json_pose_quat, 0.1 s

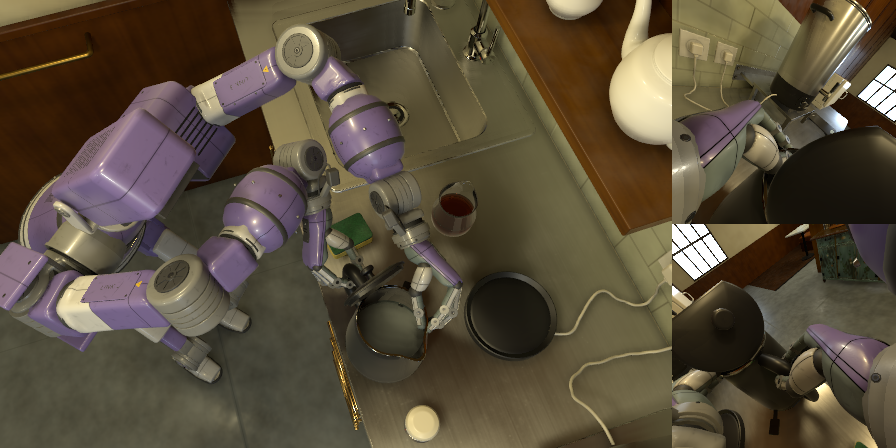R 524 99 198, 81 6 -58, -11 -96 -25, 5, tips 16 39 122, 19 62 124, 4 56 124, -12 69 121. L 670 66 213, 17 -87 -47, -98 -21 4, 0, tips 15 -38 123, 21 -50 125, 5 -52 124, -13 -51 121. Camera 679 -225 1177, -22 36 -91, 89 46 -3
{"right": {"position": [0.524, 0.099, 0.198], "rotation": [0.088, -0.882, 0.108, -0.451], "gripper": 0.005, "thumb": [0.016, 0.039, 0.122], "index": [0.019, 0.062, 0.124], "middle": [0.004, 0.056, 0.124], "ring": [-0.012, 0.069, 0.121]}, "left": {"position": [0.670, 0.066, 0.213], "rotation": [0.336, 0.674, -0.530, 0.390], "gripper": 0.000, "thumb": [0.015, -0.038, 0.123], "index": [0.021, -0.050, 0.125], "middle": [0.005, -0.052, 0.124], "ring": [-0.013, -0.051, 0.121]}}

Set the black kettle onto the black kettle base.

{"right": {"position": [0.522, 0.098, 0.200], "rotation": [0.090, -0.881, 0.108, -0.452], "gripper": 0.000, "thumb": [0.019, 0.068, 0.107], "index": [0.020, 0.044, 0.117], "middle": [0.005, 0.048, 0.120], "ring": [-0.012, 0.063, 0.120]}, "left": {"position": [0.669, 0.067, 0.219], "rotation": [0.345, 0.667, -0.530, 0.393], "thumb": [0.019, -0.071, 0.105], "index": [0.019, -0.030, 0.114], "middle": [0.005, -0.043, 0.119], "ring": [-0.012, -0.045, 0.119]}}
